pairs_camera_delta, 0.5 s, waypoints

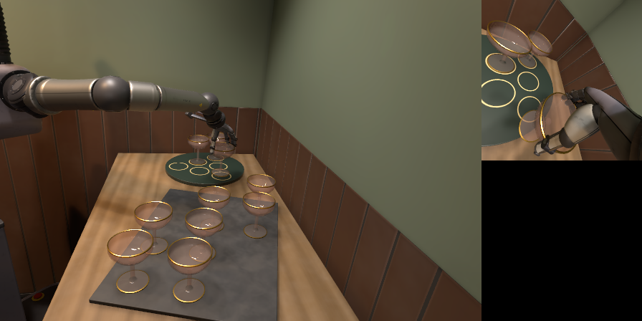R -71 -42 1111, -10 93 37, 61 -23 76, 81, tips 13 -9 103, 18 89 104, 3 87 105, -11 85 102. Base. Camera 525, 8 -92 -37

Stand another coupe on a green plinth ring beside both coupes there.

position x=-12 y=-47 z=+123 rotation rx=+0.5 ry=-0.2 rz=+0.5 grip=-11 thumb thumb_x=-4 thumb_y=+24 thumb_z=+2 index index_x=-1 index_y=-18 index_z=+4 middle middle_x=+1 middle_y=-14 middle_z=+0 ring ring_x=+0 ring_y=-6 ring_z=+1 | base forward=+0 left=+0 turn_left=+0.0
